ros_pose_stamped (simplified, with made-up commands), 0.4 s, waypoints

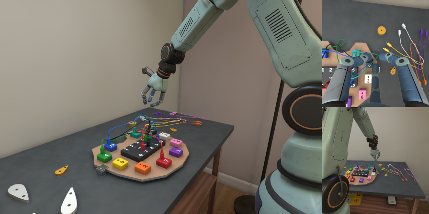R 545 -108 929, 49 -6 -87, -40 -90 -17, 22, tips 0 -19 147, 17 9 147, -17 9 147. Base. Camera 34 569 1143, 53 -80 -27, -83 -56 3
pose: {position: {x: 0.5450, y: -0.1078, z: 0.9289}, orientation: {x: -0.941, y: 0.222, z: -0.252, w: 0.030}}
gripper: {position: 0.0220}
thumb: {thumb_x: 0.0000, thumb_y: -0.0191, thumb_z: 0.1469}
index: {index_x: 0.0166, index_y: 0.0092, index_z: 0.1470}
middle: {middle_x: -0.0165, middle_y: 0.0093, middle_z: 0.1468}
base: {forward: 0.0000, left: 0.0000, turn_left: 0.000}

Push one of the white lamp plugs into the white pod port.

pose: {position: {x: 0.5930, y: -0.1741, z: 0.9081}, orientation: {x: -0.866, y: 0.409, z: -0.253, w: 0.139}}
thumb: {thumb_x: 0.0000, thumb_y: -0.0189, thumb_z: 0.1468}
index: {index_x: 0.0166, index_y: 0.0091, index_z: 0.1470}
middle: {middle_x: -0.0165, middle_y: 0.0091, middle_z: 0.1468}
